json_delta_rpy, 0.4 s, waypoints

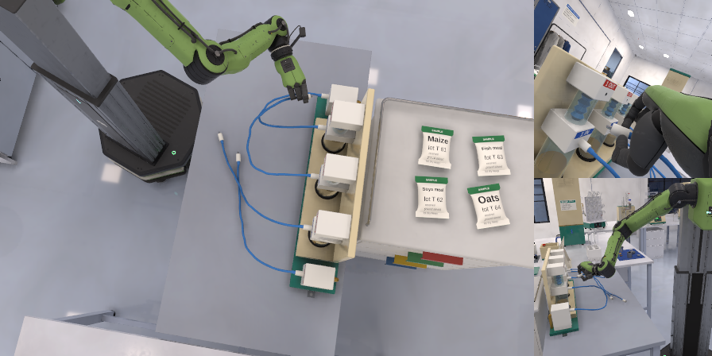R 153 -690 258, -33 -54 -78, -56 -55 62, 3, tips 18 33 106, 19 57 109, 7 45 62, -10 43 55. Base. Camera -357 -874 1533, 19 12 -97, 51 -86 -1

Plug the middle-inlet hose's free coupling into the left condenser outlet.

{"arm": {"position": {"x": -37.2, "y": -38.3, "z": 22.0}, "rotation": {"roll": -7.1, "pitch": -1.1, "yaw": -14.1}, "grip": 0.00, "thumb": {"thumb_x": 0.0, "thumb_y": 6.9, "thumb_z": -3.9}, "index": {"index_x": 2.5, "index_y": -13.5, "index_z": -8.6}, "middle": {"middle_x": 0.0, "middle_y": 0.0, "middle_z": -0.7}, "ring": {"ring_x": 0.0, "ring_y": 0.7, "ring_z": -0.7}}}
